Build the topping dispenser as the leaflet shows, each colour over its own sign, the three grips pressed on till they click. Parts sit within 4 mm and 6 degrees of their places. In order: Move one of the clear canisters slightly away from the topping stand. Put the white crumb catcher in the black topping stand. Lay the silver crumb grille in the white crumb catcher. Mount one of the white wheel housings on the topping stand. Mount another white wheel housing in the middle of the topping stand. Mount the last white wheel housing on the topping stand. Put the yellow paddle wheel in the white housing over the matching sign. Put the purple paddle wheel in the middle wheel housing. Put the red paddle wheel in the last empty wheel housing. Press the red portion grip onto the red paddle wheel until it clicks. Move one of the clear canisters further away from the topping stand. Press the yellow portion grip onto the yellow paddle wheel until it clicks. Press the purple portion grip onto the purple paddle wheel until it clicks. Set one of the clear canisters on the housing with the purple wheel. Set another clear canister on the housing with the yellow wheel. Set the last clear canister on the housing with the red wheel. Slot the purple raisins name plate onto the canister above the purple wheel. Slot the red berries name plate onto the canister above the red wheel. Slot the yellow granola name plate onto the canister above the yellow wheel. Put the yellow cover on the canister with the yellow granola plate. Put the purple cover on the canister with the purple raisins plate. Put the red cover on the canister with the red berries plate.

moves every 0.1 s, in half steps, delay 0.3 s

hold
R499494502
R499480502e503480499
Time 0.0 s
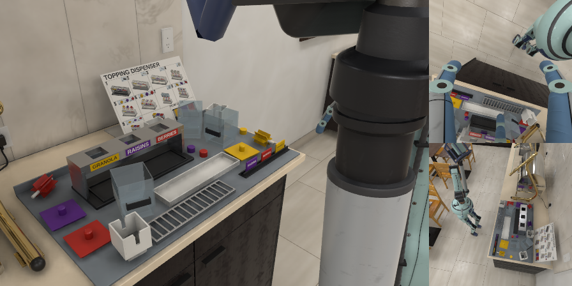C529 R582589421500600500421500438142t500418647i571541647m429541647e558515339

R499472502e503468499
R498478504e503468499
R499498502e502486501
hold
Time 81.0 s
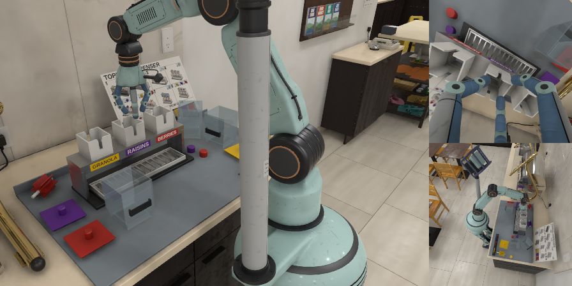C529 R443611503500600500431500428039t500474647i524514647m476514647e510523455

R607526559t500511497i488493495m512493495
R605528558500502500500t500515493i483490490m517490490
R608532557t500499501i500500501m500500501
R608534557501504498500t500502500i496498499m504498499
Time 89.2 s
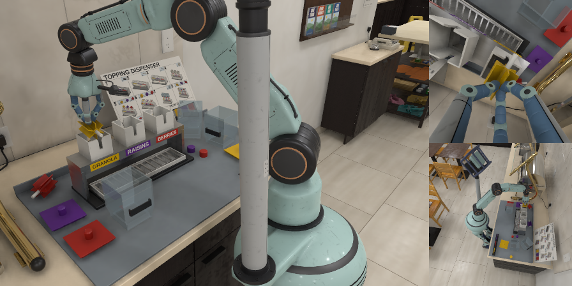C529 R409611485491599508431500428000t500491646i505503646m495503646e494532450

R500510500
R501512498
R504510497
R505506496498500499500
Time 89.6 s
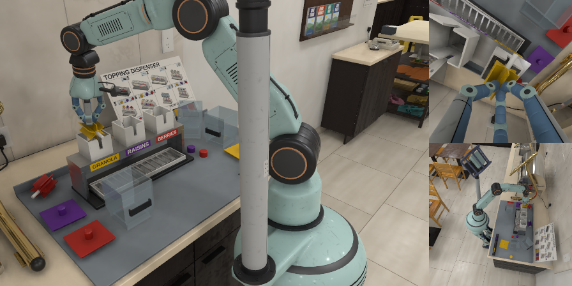C529 R409612485490599509432500427000t500491646i505503646m495503646e494531449

R504506497497500496500
R500510500496500495500
R499512502496500495500
R498510504497500496500
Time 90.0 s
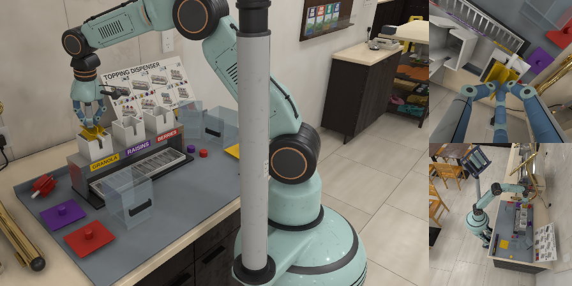C529 R410614484490599508432500427000t500491646i505503646m495503646e495531449

R499510502
R500512500498500499500
R500512500
R499510502499500497500
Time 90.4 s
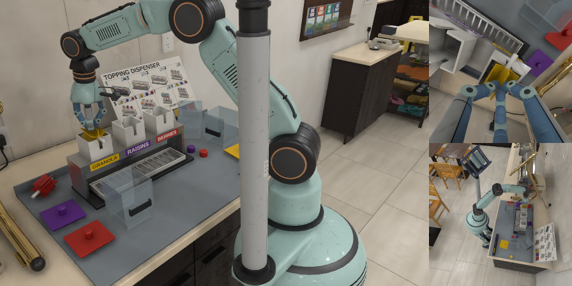C529 R410617485493600506432500427000t500491646i505503646m495503646e492533451

R500510500499500497500
R498512499498500499500
R497512501496500498500
R498510504497500496500
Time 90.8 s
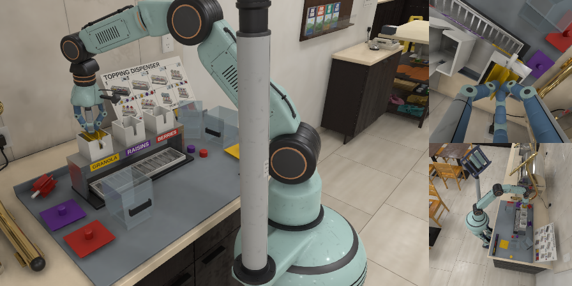C529 R410619485495600505432500427000t500491646i505503646m495503646e491534451

R498510504497500496500
R496512503497500496500
R497512501497500496500
R499510502
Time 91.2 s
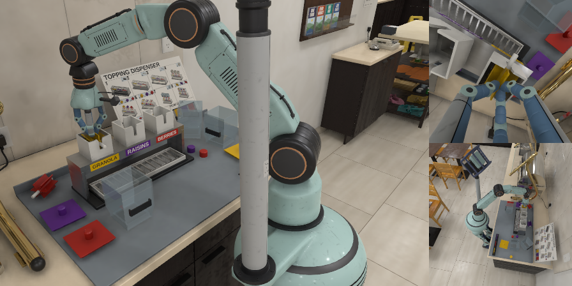C529 R409621485496600503432500427000t500491646i505503646m495503646e489536452

R501510503498500499500
R500512500
R500508500
R500504500
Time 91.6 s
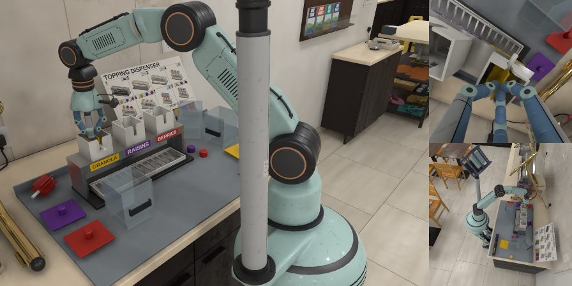C529 R409624485498600501432500427000t500491646i505503646m495503646e487538453

R500500500
hold
Ri467480467
hold
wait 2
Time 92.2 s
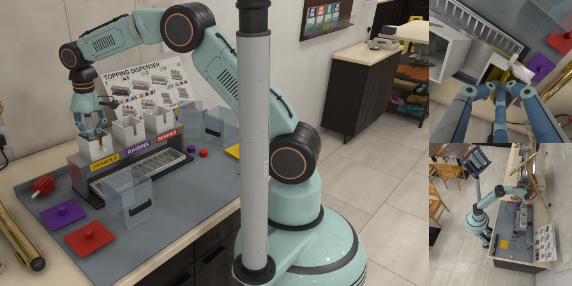C529 R409625485499600501432500427000t500491646i505503646m495503646e487539454

Rt500518489i478487483m522487483
R499498502t500503499i496497498m504498498
R499496502t500498500i501501500m499501500
R500496500t500497500i503502500m497502500
R500494500t500493499i508504499m493504499
R500488500t500493499i508504500m493504500
R500464500500504500500t500495500
R500442504500508500500t500499501m496502501
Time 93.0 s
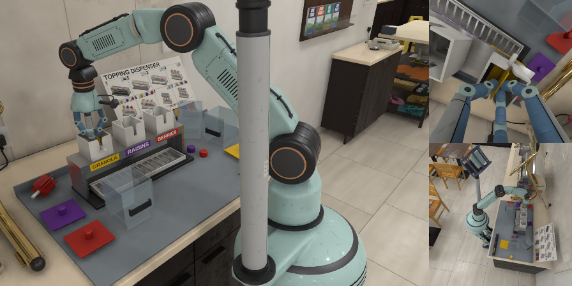C529 R409624485499600501432500427005t500487647i507505646m492505646e487539454

R502438519500516500500
R503450538500526500500i501500500
R503480564498538499500t500501500
R505510588498550499500
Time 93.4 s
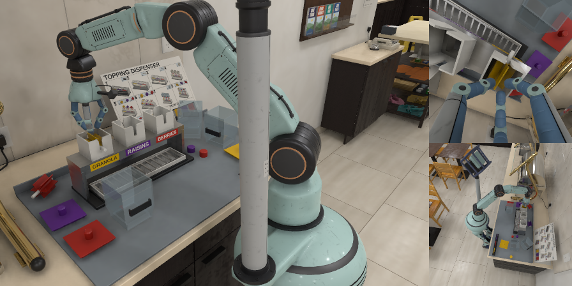C529 R409615486498600501429500430019t500481647i514509646m486509646e488537453

R506540602500562500500
R508556603500570500500
R509568597500574500500
R509576592500576500500
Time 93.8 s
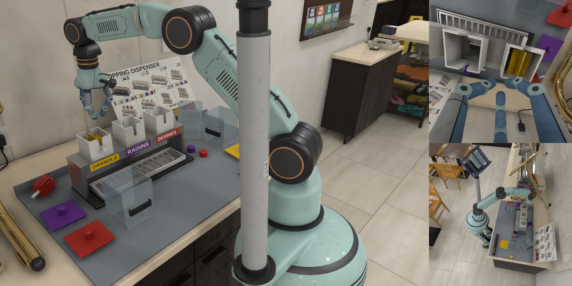C529 R410613501499600500410499456019t500482647i515509646m485509646e487541459

R507584584500574500500
R507592578500572500500
R505596565502564501500
R503596551502554501500
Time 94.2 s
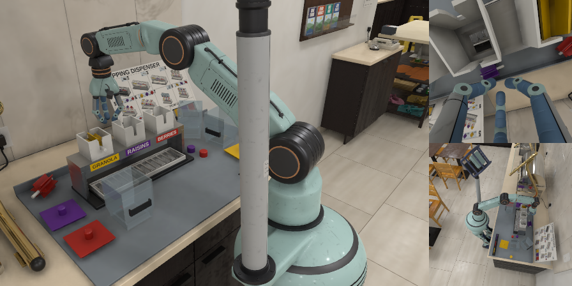C529 R412628522500600500401500510019t500482647i515509646m485509646e483554471

R502582530502540501500
R502562514500524500500
R501532503500510500500
hold
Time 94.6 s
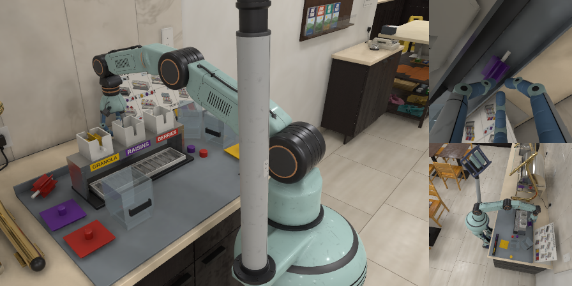C529 R413649535500600500415500553019t500482647i515509646m485509646e480571481

R498498499502500501500
R498500499
hold
hold
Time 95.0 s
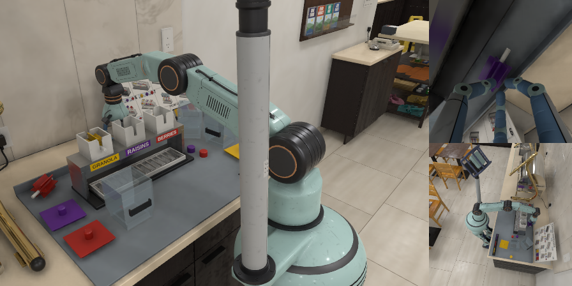C529 R413655536500600500419500559019t500482647i515509646m485509646e479576483

hold
R500510500
R500520500
R501526498
R500522500
